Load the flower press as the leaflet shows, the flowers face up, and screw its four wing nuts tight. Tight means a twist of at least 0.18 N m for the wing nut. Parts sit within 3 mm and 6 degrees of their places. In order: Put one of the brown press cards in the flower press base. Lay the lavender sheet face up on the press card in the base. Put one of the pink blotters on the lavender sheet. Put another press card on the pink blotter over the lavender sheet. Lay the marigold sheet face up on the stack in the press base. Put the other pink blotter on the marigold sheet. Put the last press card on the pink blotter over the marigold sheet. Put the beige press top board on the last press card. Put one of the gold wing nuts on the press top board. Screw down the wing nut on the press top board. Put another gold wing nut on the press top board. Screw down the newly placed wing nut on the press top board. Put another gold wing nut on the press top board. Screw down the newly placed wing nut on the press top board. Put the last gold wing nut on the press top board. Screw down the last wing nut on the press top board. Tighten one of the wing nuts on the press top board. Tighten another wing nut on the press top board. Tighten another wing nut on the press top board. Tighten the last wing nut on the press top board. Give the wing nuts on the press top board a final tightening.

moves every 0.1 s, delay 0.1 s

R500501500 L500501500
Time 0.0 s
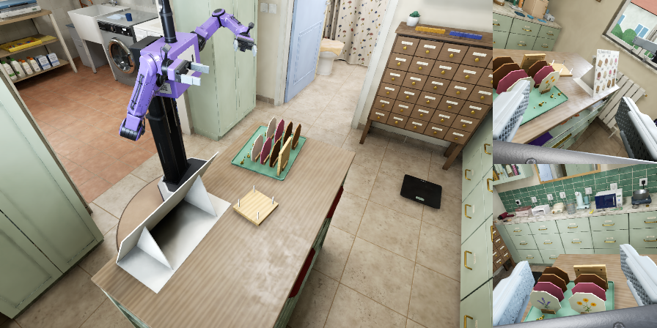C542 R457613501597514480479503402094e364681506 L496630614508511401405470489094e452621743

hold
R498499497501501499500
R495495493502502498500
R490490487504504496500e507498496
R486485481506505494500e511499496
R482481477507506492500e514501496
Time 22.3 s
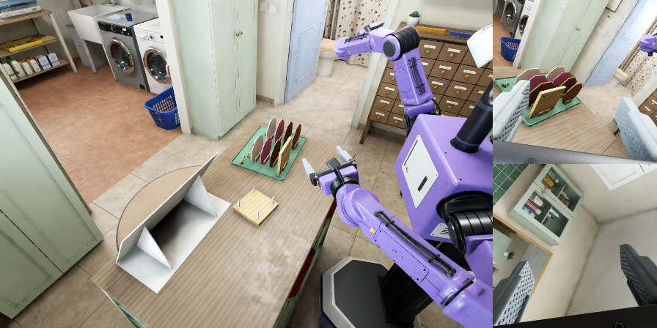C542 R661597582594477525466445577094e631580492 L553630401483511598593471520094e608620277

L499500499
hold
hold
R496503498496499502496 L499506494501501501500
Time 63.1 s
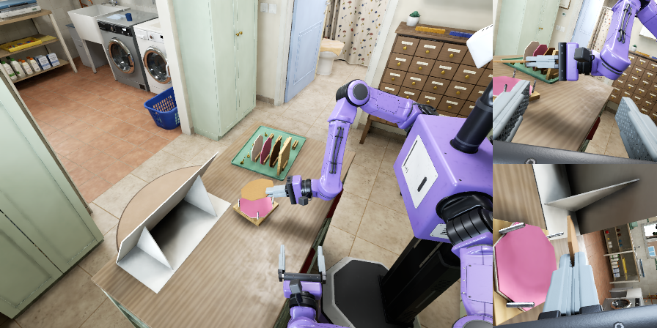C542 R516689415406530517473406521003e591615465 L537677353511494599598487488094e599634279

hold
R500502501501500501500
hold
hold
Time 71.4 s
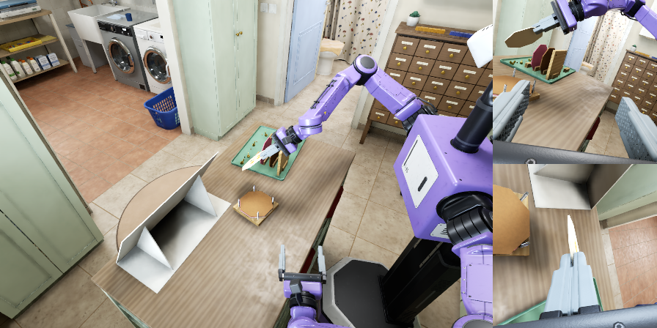C542 R512671444423564499441429538002e610609505 L537677353511494599598487488094e599634279

R504531449512504519500
R504533449512504519500
R504533451511504518500
R505532455511503517500
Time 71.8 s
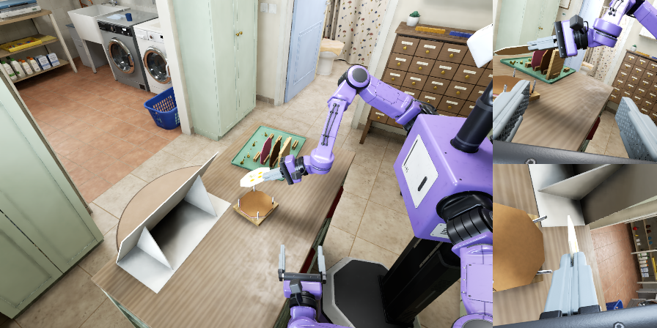C542 R514682426411544511460413528002e597612486 L537677353511494599598487488094e599634279

R504526464508502514500
R503520474506502510500
R502511486
R501505494502501502500
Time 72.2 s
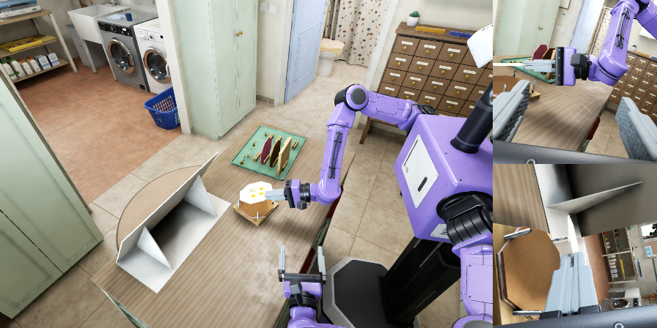C542 R515691413406528517475405521002e590618463 L537677353511494599598487488094e599634279

hold
hold
hold
R501506501501500501500
R501511502
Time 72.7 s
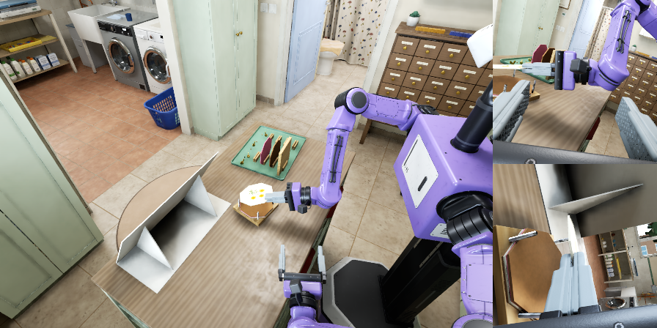C542 R515692412406527518476405520002e590620460 L537677353511494599598487488094e599634279

R501517502502500502500
R500517501502500502500
R500518500502500503500
R501517500502500503500
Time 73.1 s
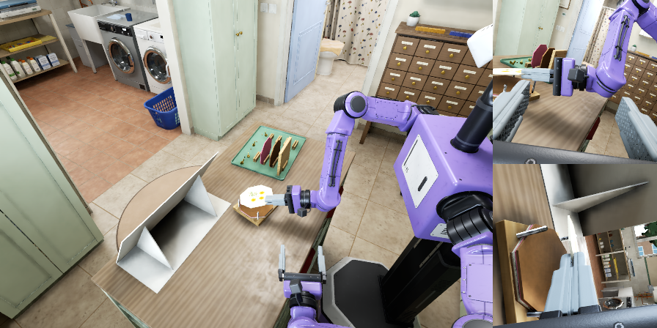C542 R515696413405525519478404518002e589623458 L537677353511494599598487488094e599634279

R501516500503500504500
R501514500504500505500e498517491
R501513500505500506500e498519492
R501511500505500506514e498520494
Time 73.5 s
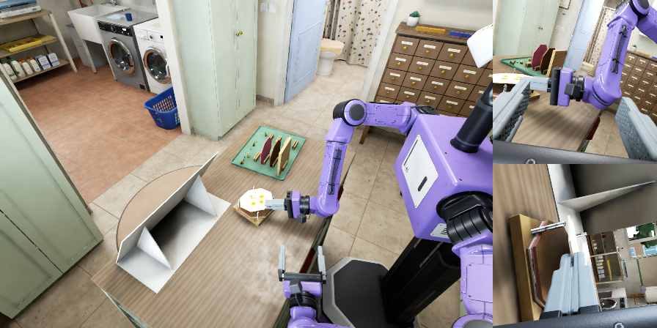C542 R516703413404519520483402514002e588630453 L537677353511494599598487488094e599634279

R501507500504500504511e499513494
Re500505497
hold
hold
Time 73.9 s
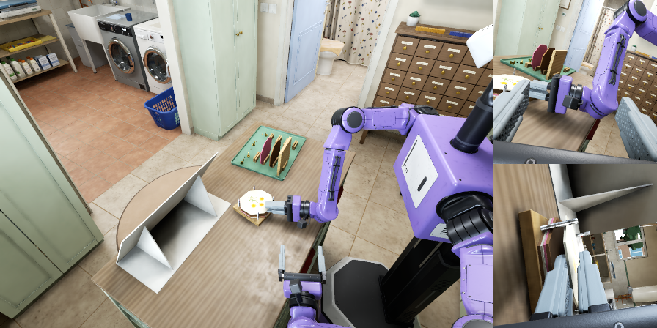C542 R516705413403514520488401510013e588633452 L537677353511494599598487488094e599634279

hold
hold
R505500495e500502501
R511500491e499506502
R516499487e499507505
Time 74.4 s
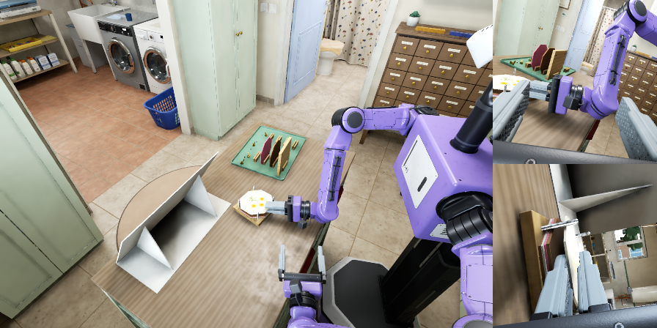C542 R517705412403514520488401510013e588633452 L537677353511494599598487488094e599634279

R517495489499500499503e499503507
R512484502497499496500e499490523
R506470516495499492503
R500457530492498488500
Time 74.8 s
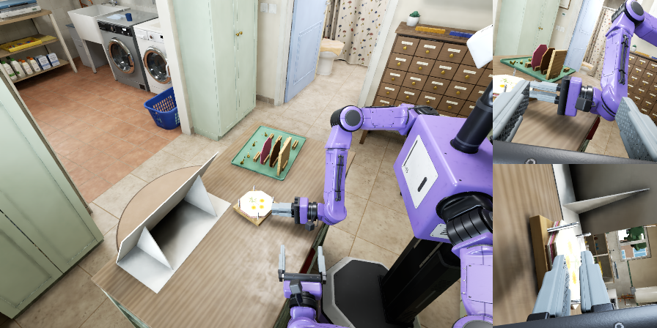C542 R522701411404519519483402512018e587631459 L537677352511494599598487488094e599634279

R498451535491498486500
R498448538490498486500
R498447537490498486505
R498447537490497486500
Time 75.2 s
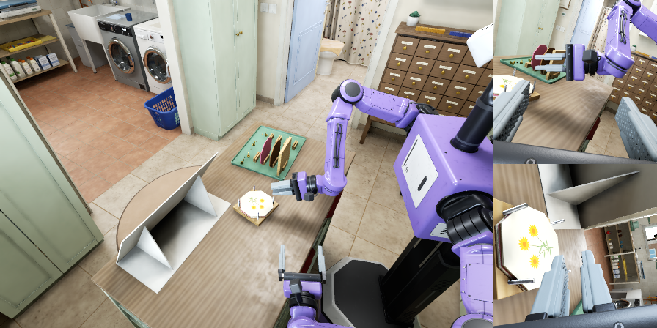C542 R521683423408537514467408522023e593618483 L537677353511494599598487488094e599634279

R498449538490497485500
R499453542489497484500
R499458544488497483500
R499467547488497482500
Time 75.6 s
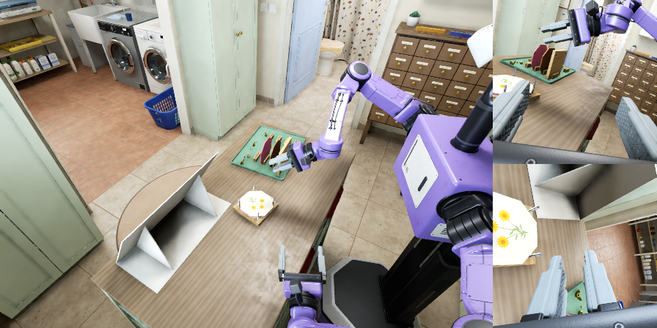C542 R521669435415552506452418530023e603614499 L537677353511494599598487488094e599634279

R499475547487497481504
R499486548487497481500e530511532
R499493548487497481500e525514526
R500502548487497481500e520516521
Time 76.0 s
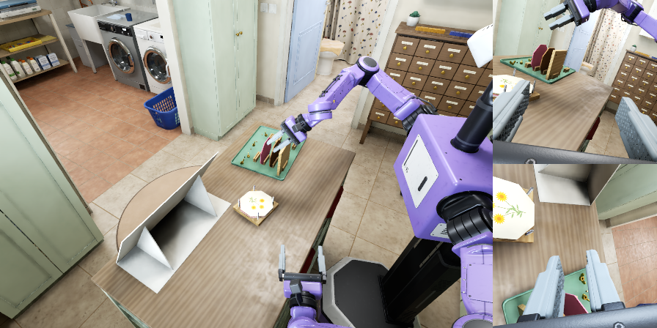C542 R521660453431572493432439540027e618616517 L537677353511494599598487488094e599634279

R500507548487497481500e515515516
R501514547487497481500e509516512
R500518547488496481503
R501524547488496481500
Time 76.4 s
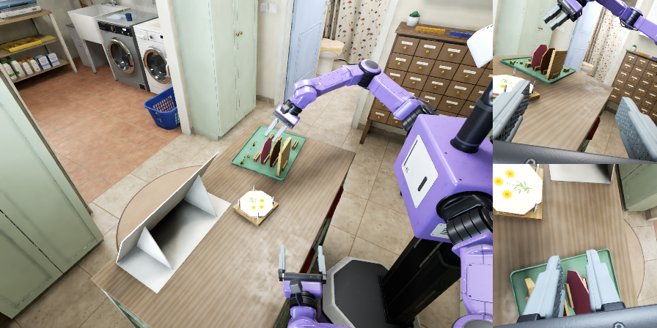C542 R521663468447582480420459545028e622620521 L537677353511494599598487488094e599634279

R501527547488497481500
R501530545488497481500
R501530543489497483500
R501527535491497486500
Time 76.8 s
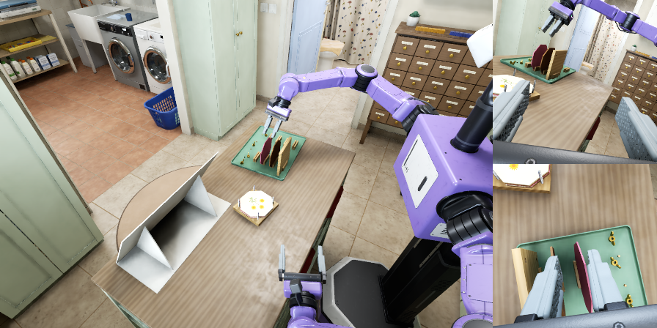C542 R521673484468588466412486546030e621625522 L537677353511494599598487488094e599634279

R501521526493498490500
R500512515496499494500
hold
hold
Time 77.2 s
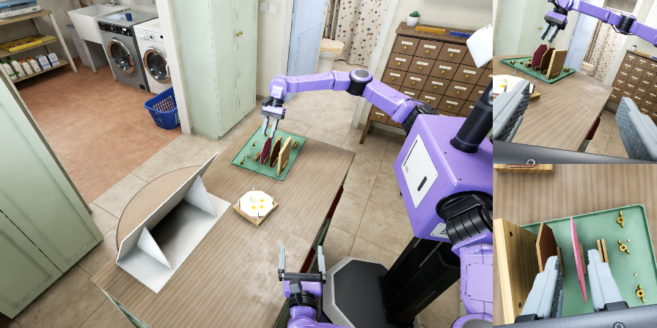C542 R521680493479588458410500544030e617629519 L537677353511494599598487488094e599634279

hold
hold
hold
R499509498500500500494
R498518496500500500489
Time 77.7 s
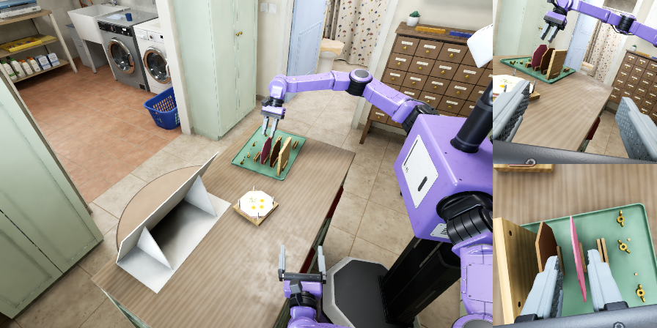C542 R521680493479588458410500544030e616629519 L537677353511494599598487488094e599634279

R497525493
R497524494
R498516496
R499508498
